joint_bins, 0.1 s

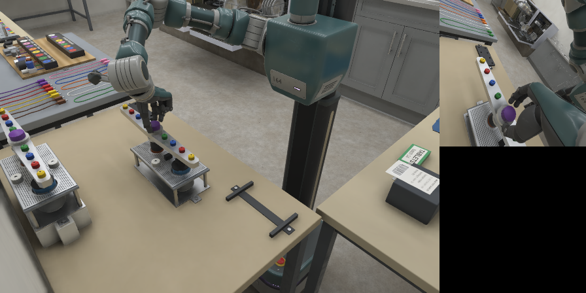R joints 112 28 -115 87 121 -113 -162, 479 -143 966, -1 0 -100, -81 -59 1, 42, tips 15 18 124, 23 75 126, 6 76 126, -10 40 66, -22 40 59. Torso joints 617. Base. Camera 834 558 1458, -52 -61 -60, -76 65 -1

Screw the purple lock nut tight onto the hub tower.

128 128 128 128 128 128 127 112 128 128 128 128 128 128 128 128 128 128 128 128 128 128 128 128 128 128 128
